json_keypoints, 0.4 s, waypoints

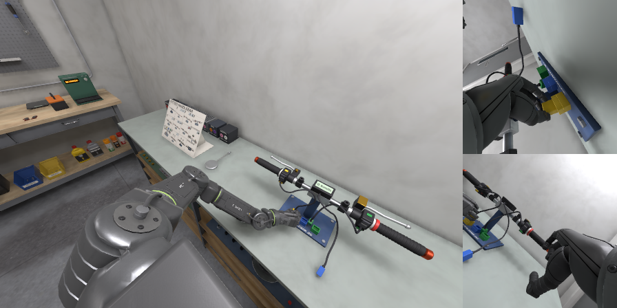R 387 -213 160, 62 17 -77, 74 19 64, 31, tips 12 9 91, 13 69 91, 5 36 62, -8 34 55, -18 32 50. L 563 100 56, 95 4 -31, -6 100 -5, 12, tips 11 -22 106, 21 -49 106, 5 -43 107, -9 -36 47, -18 -35 43. Base. Head 43 40. Camera 108 56 692, 56 53 -64, 69 -73 0
{"right": {"points": [312.6, -232.8, 252.0, 367.8, -217.8, 143.5, 406.1, -207.9, 176.5], "thumb": [12.4, 8.8, 91.3], "index": [12.7, 69.4, 91.3], "middle": [5.1, 36.4, 61.9], "ring": [-8.4, 33.9, 55.4], "little": [-18.1, 32.4, 49.9]}, "left": {"points": [448.8, 94.8, 93.7, 561.9, 115.5, 55.6, 563.7, 84.0, 57.1], "thumb": [10.9, -21.8, 105.5], "index": [21.4, -49.0, 105.6], "middle": [4.8, -42.9, 107.2], "ring": [-8.9, -35.9, 46.8], "little": [-18.3, -34.9, 42.8]}, "base": [0.0, 0.0, 0.000], "head": [0.758, 0.695]}

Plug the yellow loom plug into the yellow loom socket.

{"right": {"points": [317.1, -230.7, 251.3, 372.1, -215.9, 142.6, 410.3, -206.0, 175.4], "thumb": [12.5, 8.8, 91.3], "index": [12.7, 69.6, 91.4], "little": [-17.7, 32.5, 49.4]}, "left": {"points": [450.2, 94.9, 95.0, 561.9, 127.1, 55.0, 565.4, 74.1, 57.4], "thumb": [12.4, -16.0, 104.1], "index": [20.3, -63.6, 105.2], "middle": [4.5, -63.7, 104.5], "ring": [-8.6, -34.2, 55.5], "little": [-17.4, -32.9, 49.0]}, "base": [0.1, 0.2, 0.001]}
